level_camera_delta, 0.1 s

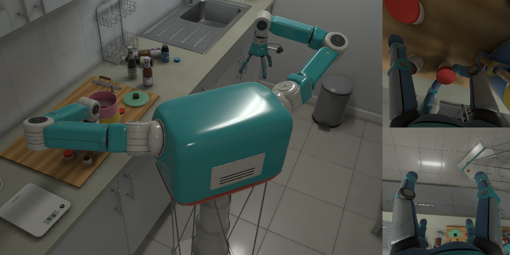R 300 868 1401, 0 100 0, -92 1 -38, 126, tips 0 -73 123, 72 0 123, 0 72 123, -72 0 123. L -380 1118 1151, 0 100 0, -59 0 81, 34, tips 0 23 123, 92 0 113, 0 -24 123, -87 0 115. Base. Camera 1167, 1 66 75, 100 -2 0

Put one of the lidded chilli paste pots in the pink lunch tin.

R500500500i500500500r500500500 L500481499500501500485t500496499i500500500m500506498 B500500500
